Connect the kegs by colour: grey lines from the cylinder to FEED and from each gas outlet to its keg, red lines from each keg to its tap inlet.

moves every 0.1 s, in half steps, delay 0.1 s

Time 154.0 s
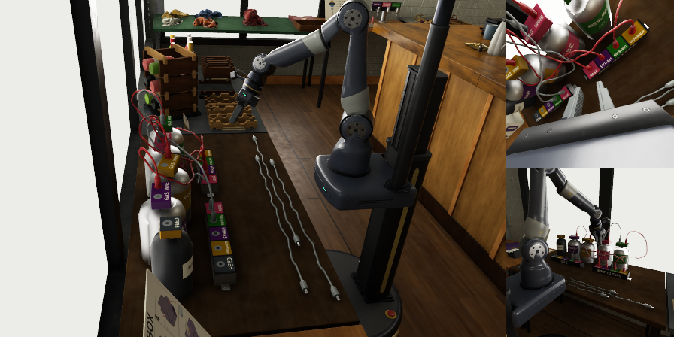C529 R490651608457589484522527594028e583550601

R554538387478524470500
R554538387478524472500
R554538387480524472500
R554538385478524470500
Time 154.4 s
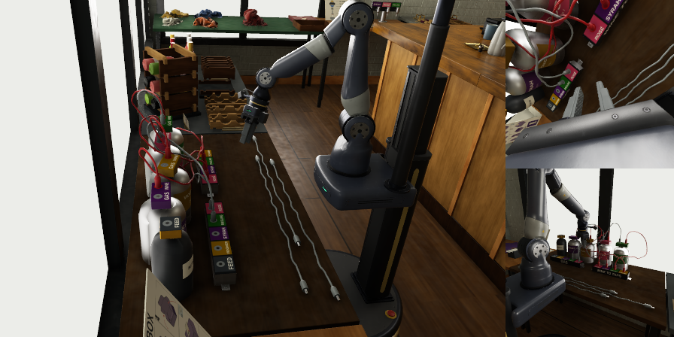C529 R502659583474594477545533583028e583550597

R554536385478524472500
R554538383478524472500
R552540387480524472500
R551542389480522474500
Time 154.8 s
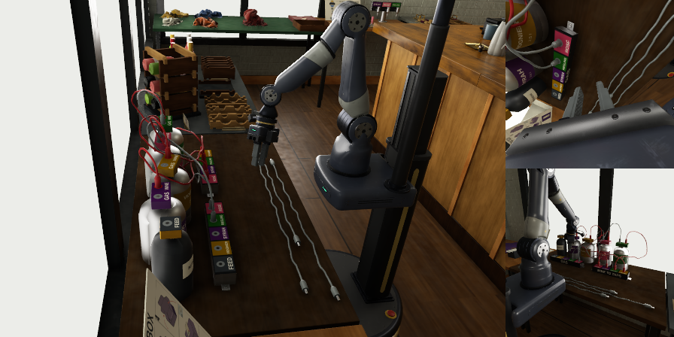C529 R514668558489593466566533567028e577551591

R554544387480522476500
R552544387480522476500
R549542389482520476500
R549542389482520476500
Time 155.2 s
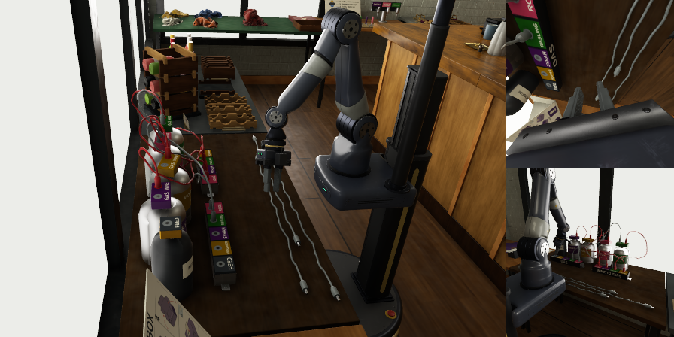C529 R527679530501588453584525549028e567557578

R552544387480520476500
R550544387480522476500
R550544389480522476500
R549544393482520478500
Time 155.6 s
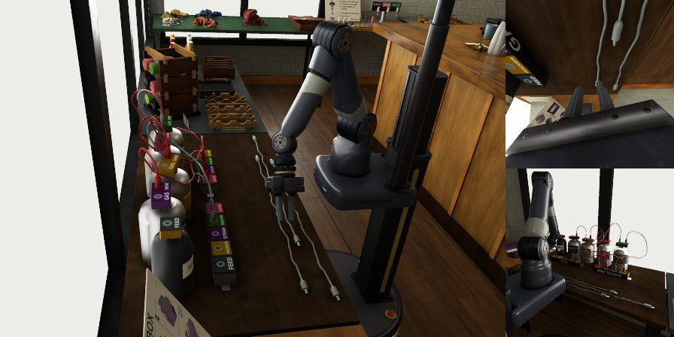C529 R536687508507582443593516534028e561563566

R541548403484518480500
R531552420484516482500
R517548446488512486500
R506536468492508492500
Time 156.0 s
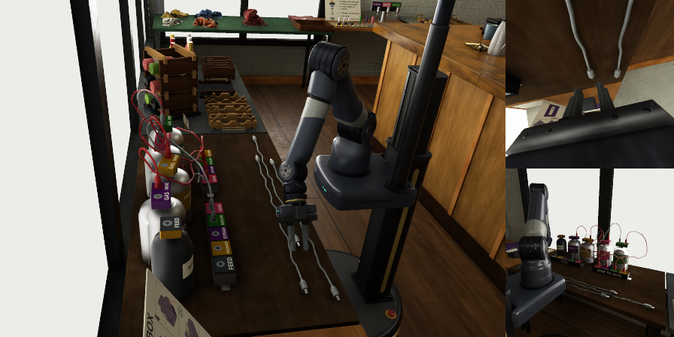C529 R546698488511573433598503520028e558575548

R502520486
hold
hold
hold
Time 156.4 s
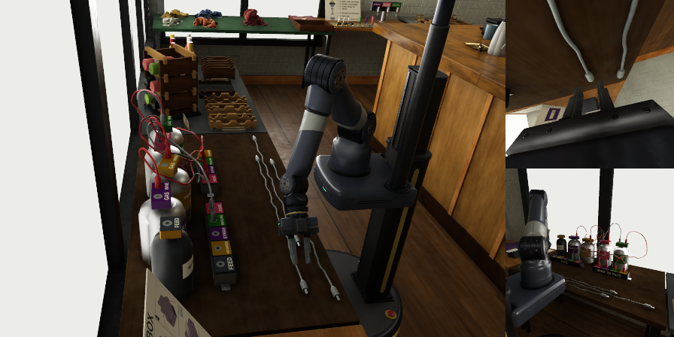C529 R547703483511571430599500516028e556580543

hold
hold
R498498502
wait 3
R504510486500500500497
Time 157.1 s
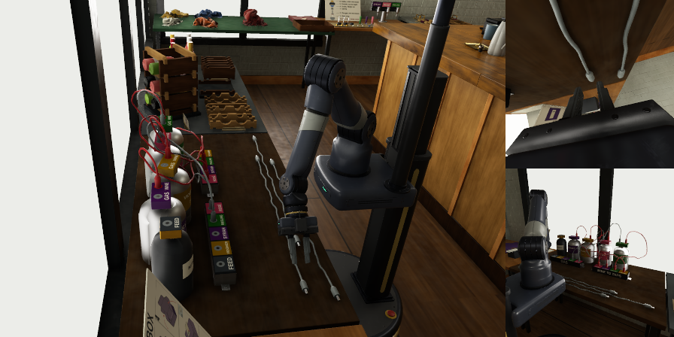C529 R546703483511571430599500516028e555580543

R508522470
R511536460500500498500
R509540458
R506534468
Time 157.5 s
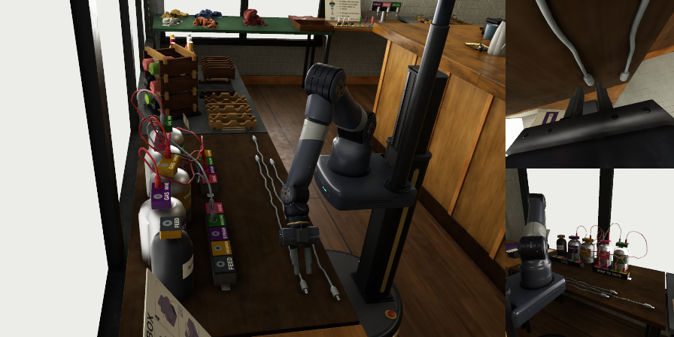C529 R548709476512571430599499517025e556585538

R504526480
R502516490
R502510496
R500504500
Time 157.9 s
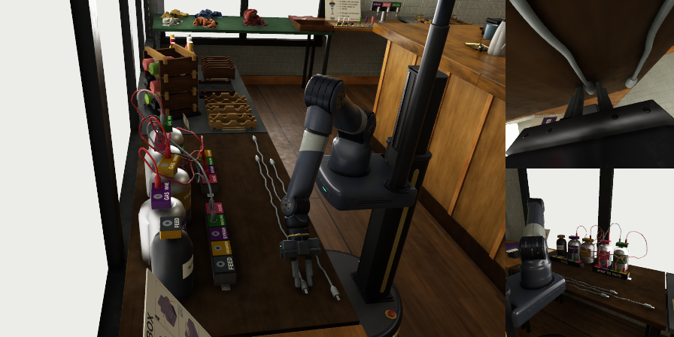C529 R549715472512571430599499516025e556592533

R500502502500500502475
hold
R500502502500500500500
hold
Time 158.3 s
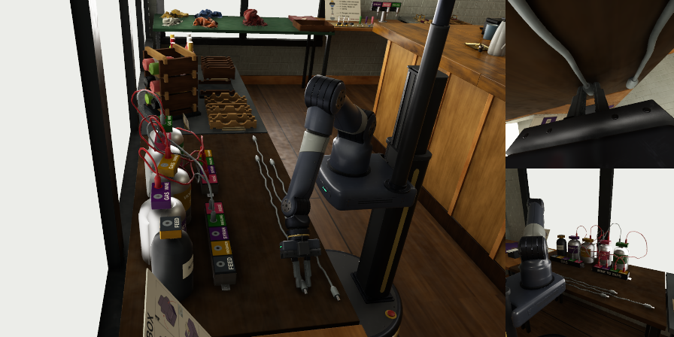C529 R548715472511571430599500516017e556592533

hold
hold
R500476506500496502500
R498450510502490504500
R486438518504480508500
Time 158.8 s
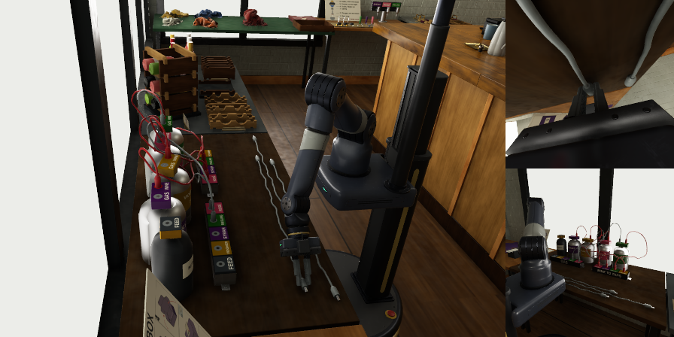C529 R548710473513571431598502520016e557588536

R474442528508474514500
R462452533510472518500
R455458537514472520500
R451464539518472522500
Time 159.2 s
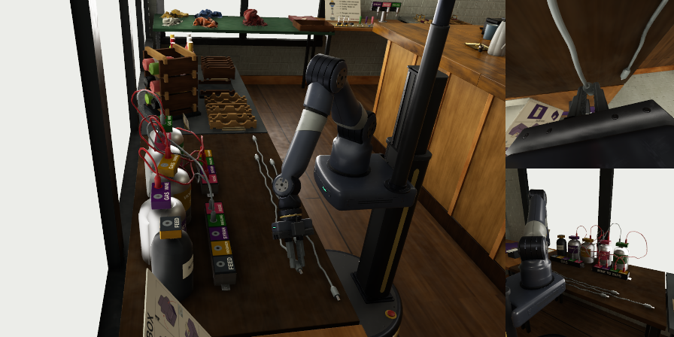C529 R542700478517577438592510537016e556580543

R451464539518472526500
R451464539520474530500
R449464539522474534500
R451464537524474536500
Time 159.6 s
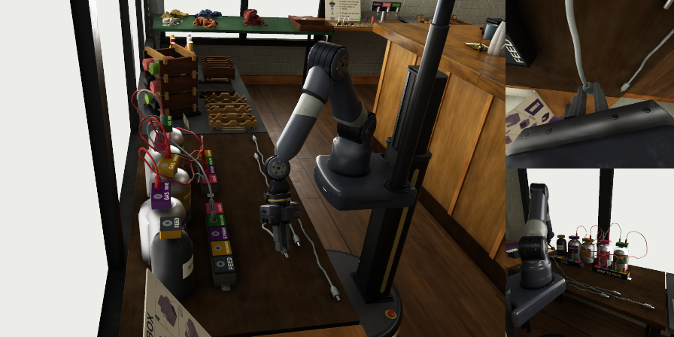C529 R531692486511587453579521557016e558573551

R451466537526476536500
R449470539527478538500
R449478541529478538500
R447486541529478538500
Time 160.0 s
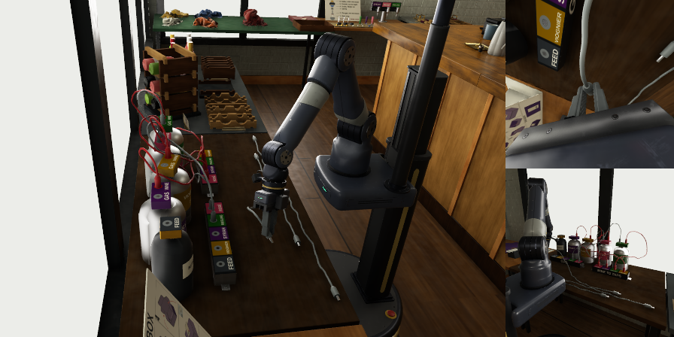C529 R518685495489596474558528577016e563567555

R445496541532480536500
R445500543532480536500
R447502543532480536500
R447502543531478538500
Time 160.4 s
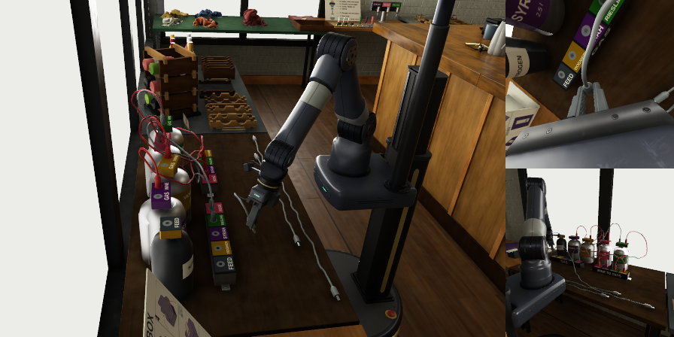C529 R507685503469594490541523588016e564567554

R445502541530478536500
R445502543530478534500
R445504541528478534500
R442508533522480530500
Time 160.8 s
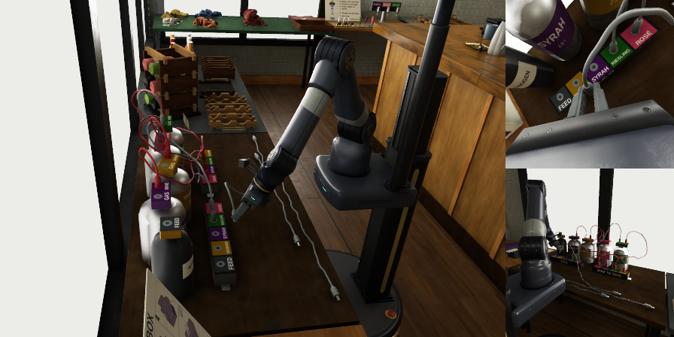C529 R494685513442582504519509598016e562570551

R440512523518484526500
R450512515514488520500
R462510509510492512500
R480506506504496506500
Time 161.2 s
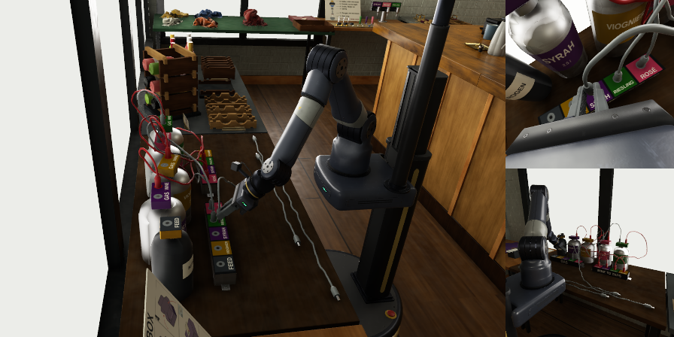C529 R482688516431572506509500600016e556576549

R494502502
hold
hold
hold
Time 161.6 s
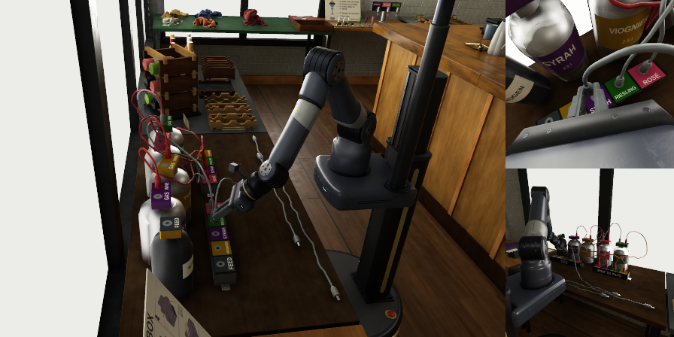C529 R481688516430571506508500600016e555576548

hold
R502498504
hold
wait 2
R502514502
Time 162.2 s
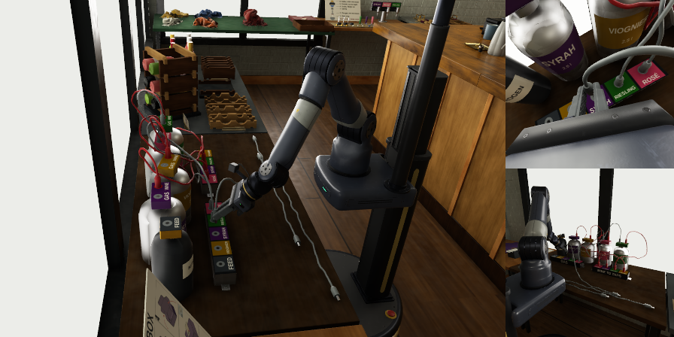C529 R482688516430571506508500600016e555576548

R502530502
R502536502
R500532502
R500526502
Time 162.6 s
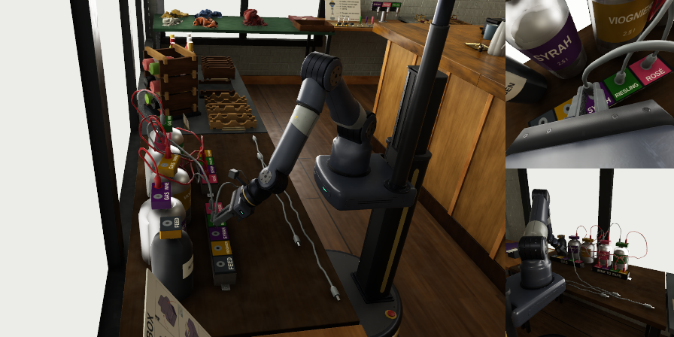C529 R482695517430571506508500600016e553580546

R500518502
R502514502
R502514502
hold
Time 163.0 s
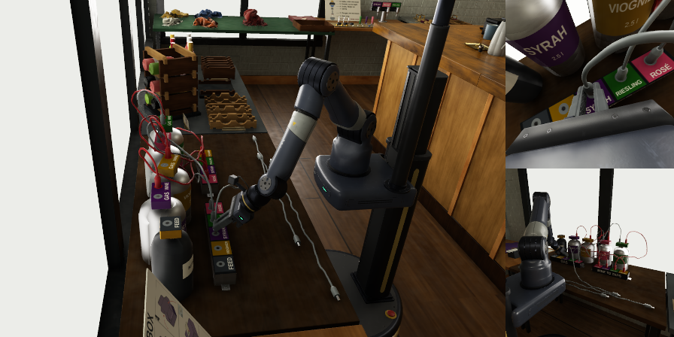C529 R482699516430571506508500600016e551583544

R502504502
hold
hold
R502512502
R502524502
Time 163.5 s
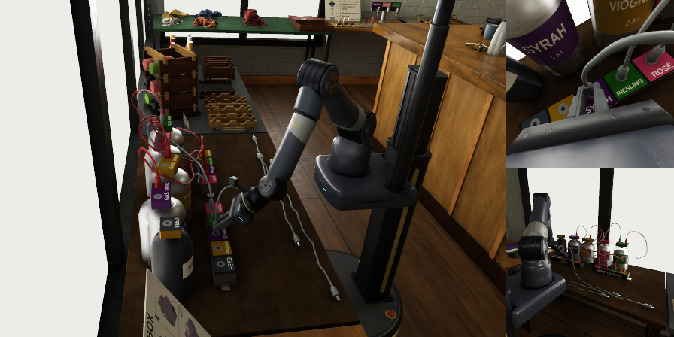C529 R482700516429571506508500600016e551584543

R502532504
R502532504
R502538504
R502534504
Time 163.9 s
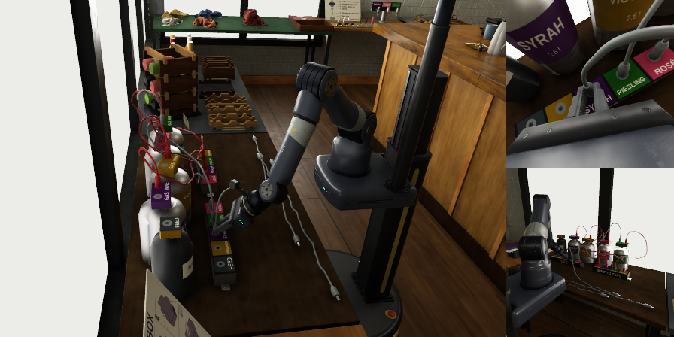C529 R482703516428569506508500600016e550587542

R502536504
R502534504
R502520504
R502506504
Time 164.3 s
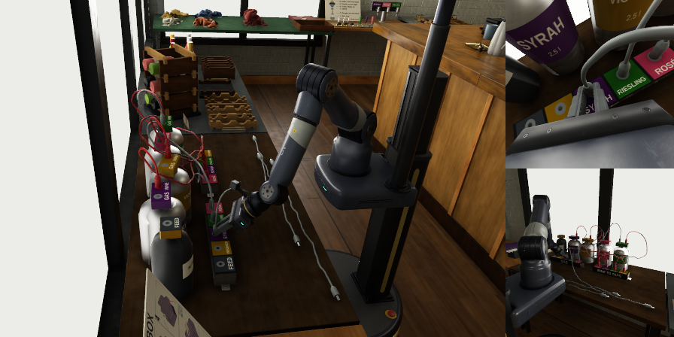C529 R482703516428569506509500600016e550587541

R502500504
R502494504
hold
hold
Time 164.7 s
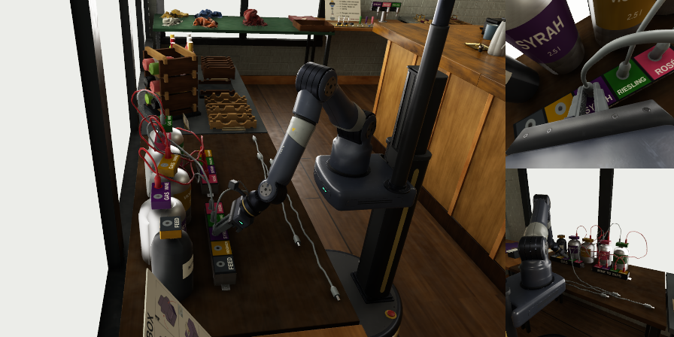C529 R481703516430571506508500600016e550586542

hold
R502498502
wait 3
R502498502500500500512
hold
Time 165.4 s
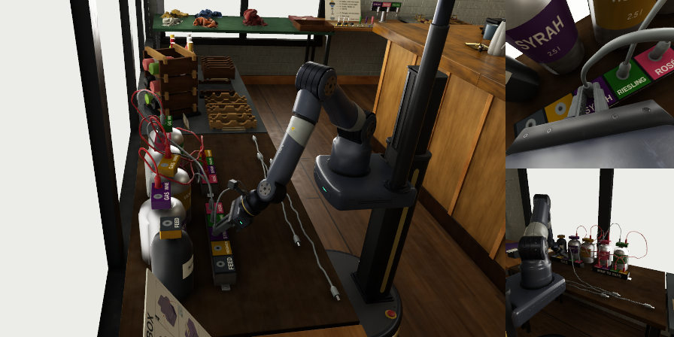C529 R481703516430571506508500600016e550586542

hold
hold
R502498502
R516482502
R534462504502498500500
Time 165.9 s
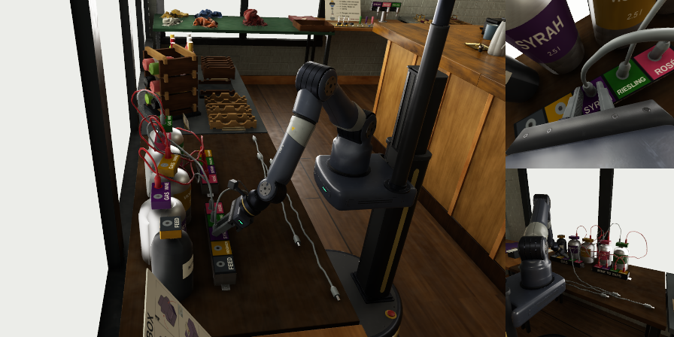C529 R482703516430571506508500600028e550586543

R550440519512490500500
R559430541522480500500
R557430559532472498500
R549436571538466499500
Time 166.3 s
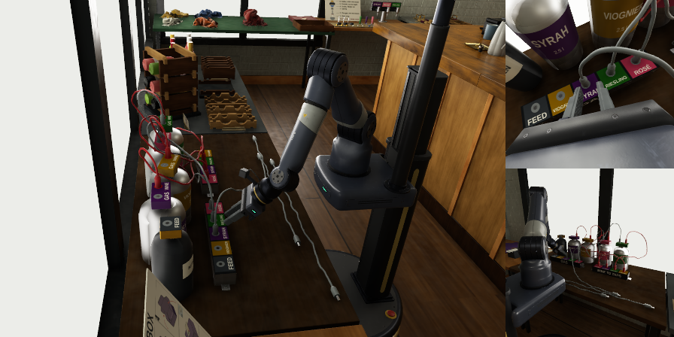C529 R491691520429570506500491600028e559575548

R541442575540464499500
R541442577540464501500
R541446579540466501500
R539452585542466499500
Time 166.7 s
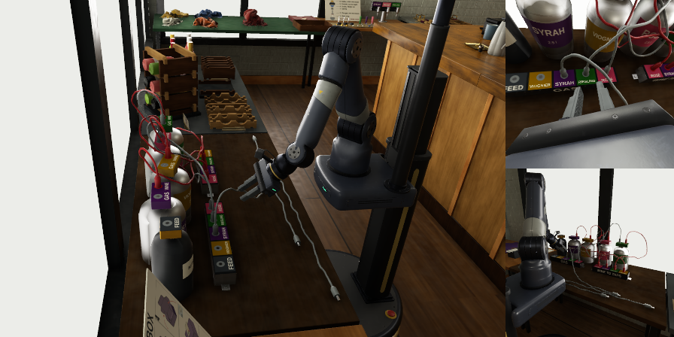C529 R501678536428569508474463589028e569562561

R529470590544470497500
R521490598546474493500
R517502602550478489500
R515506604550480489500
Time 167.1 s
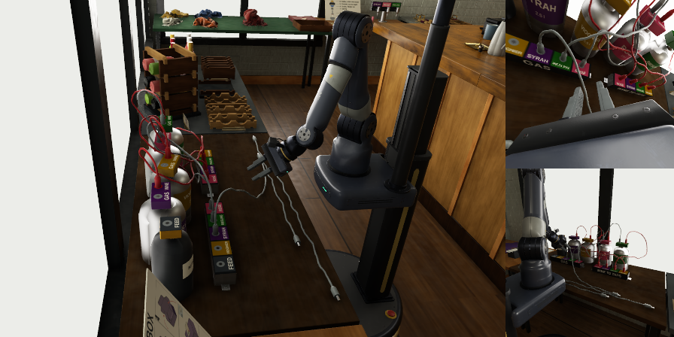C529 R508671555428568513454439564028e576554573

R515506608548480487500
R516508612548482483500
R516508612548484479500
R517508612546486477500
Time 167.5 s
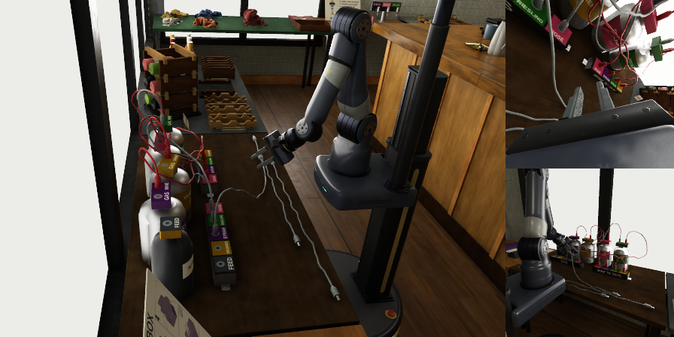C529 R512673582433568529437427526028e575553582

R516516616544490473500
R516526616542492469500
R516536616540494465500
R516544616537498462500
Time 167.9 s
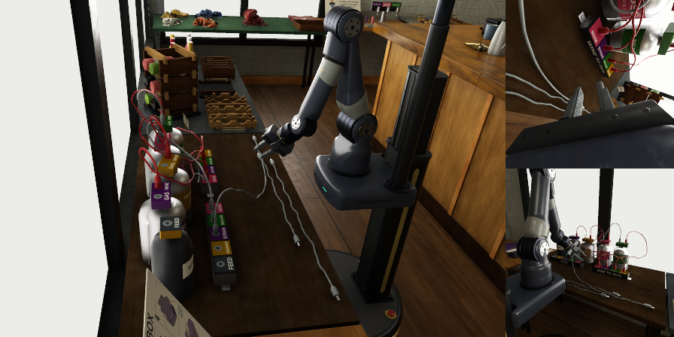C529 R515676604443569544423436500028e570554586

R516548618533498460500
R516548618529498458500
R516548618525500460500
R514548614521498462500
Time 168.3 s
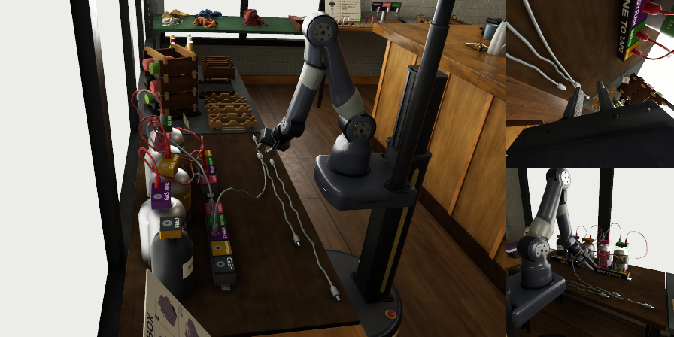C529 R519686630463571560408464485028e554561595

R511552604514498464500
R507554586510496468500
R501550560508496476500
R498540534504498484500
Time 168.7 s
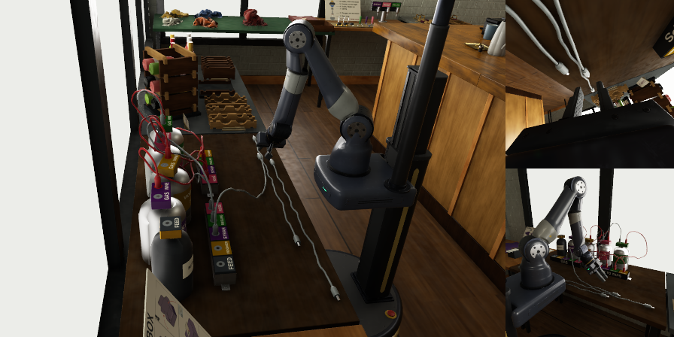C529 R522698652481571568402493480028e541571610

R498524516502498492500
hold
hold
hold
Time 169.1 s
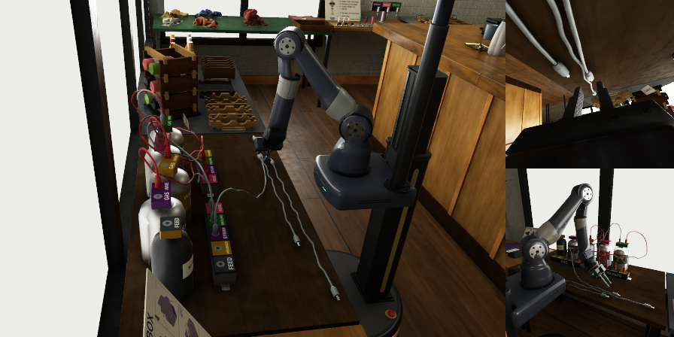C529 R521703657485571569402500478028e536577615

hold
R500500498
hold
R500500498
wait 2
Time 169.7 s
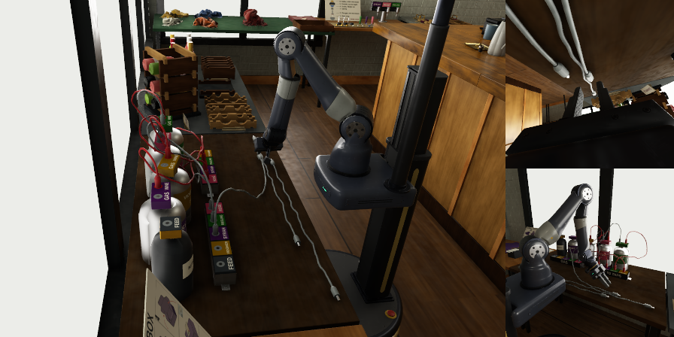C529 R521703656485571569402500478028e535577614

R496512514500498500497
R492526530
R489534542
R489538544
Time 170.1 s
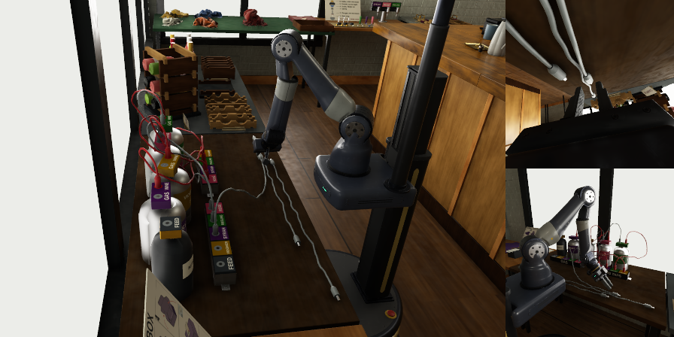C529 R520707661484571569403500478025e534580617

R494530534
R494520522
R488510508
R482504500
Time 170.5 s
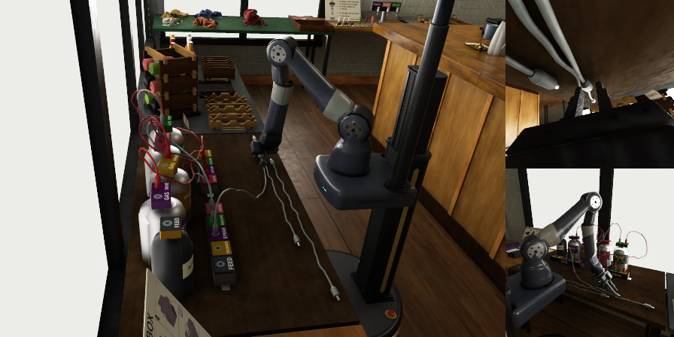C529 R518713667484571569403500478025e531586625

R482502496
R490504498
R496508498
R498510500
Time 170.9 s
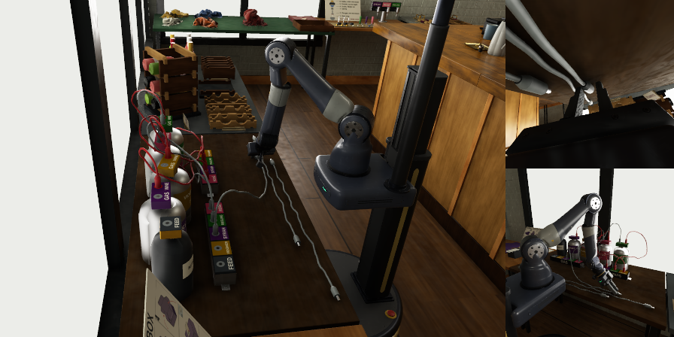C529 R515714667484571569403500478025e530588624

R500508500
R500504500500500500475
hold
hold
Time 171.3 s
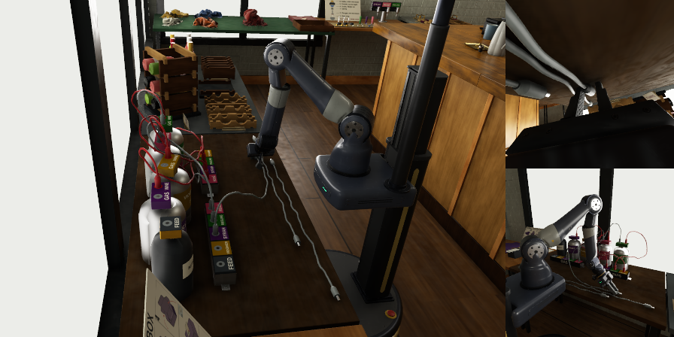C529 R514715667484570569403500478020e529589624

hold
hold
hold
R502476496498504504500
R500448484498508508500
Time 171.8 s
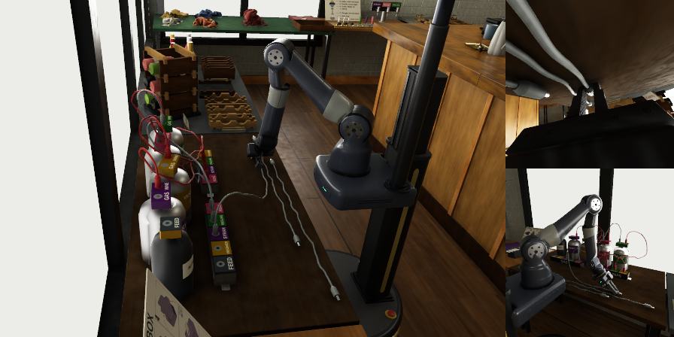C529 R514715666484571569402500478016e529589624

R497430452498510514500
R493428418496510520500
R489436400494508522500
R487442392492504522500
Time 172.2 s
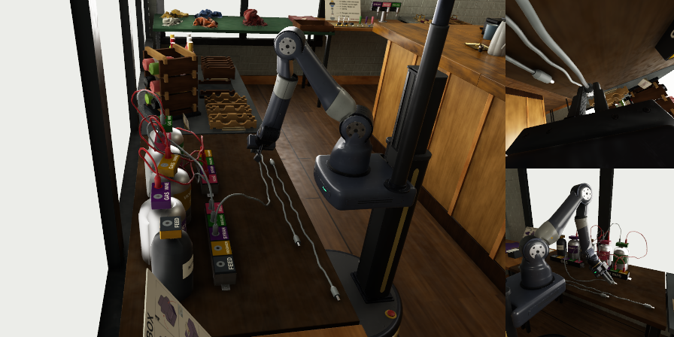C529 R513700654480570568402487485016e536577613

R487448390490502524500
R486448388488502526500
R483448388486502526500
R483448388482502528500
